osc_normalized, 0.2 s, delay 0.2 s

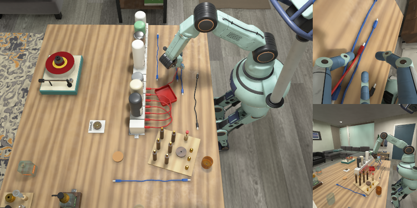R 383 -161 68, -30 -60 -74, -94 6 33, 52, tips 0 -34 147, 30 17 147, -30 17 146. Base. Camera 505 965 1469, 1 -50 -87, -100 -1 0

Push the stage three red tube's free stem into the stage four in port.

[-0.007, -0.019, -0.062, 0.000, 0.014, 0.041, 0.42, 0.000, 0.000, 0.000, 0.000, 0.000, 0.000, 0.000, 0.000, 0.000, 0.000, 0.000, 0.000]
